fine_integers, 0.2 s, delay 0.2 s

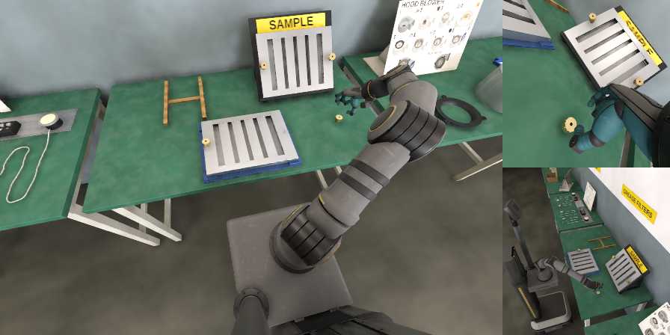R 487 -331 69, -1 0 -100, 96 28 -1, 25, tips 13 13 90, 14 65 91, 6 37 62. Base. Camera 5 143 602, 49 -11 -87, -22 -98 0
48668,-33071,6859,-18806,-25064,58,2549,1326,1294,9036,1360,6540,9133,552,3666,6186,0,0,0

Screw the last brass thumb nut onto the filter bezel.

49289,-34714,4463,-19261,-24834,-28,2547,1321,1289,9034,1362,6509,9136,553,3677,6178,-6,-27,0
